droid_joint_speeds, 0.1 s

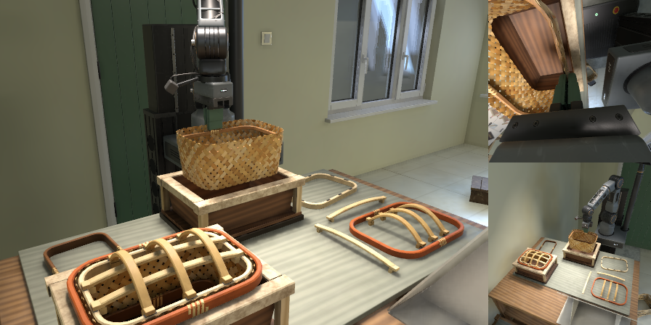R joints 29 -8 133 0 55 -119, 311 -139 236, -1 0 -100, -100 -1 1, 2. Torso joints 508. Base. Camera 1131 -598 455, -79 53 -32, 56 83 0

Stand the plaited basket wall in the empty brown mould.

[-0.02, 0.28, 0.12, 0.00, -0.40, 0.02, 1.00, 0.000, 0.000, 0.000, 0.00]
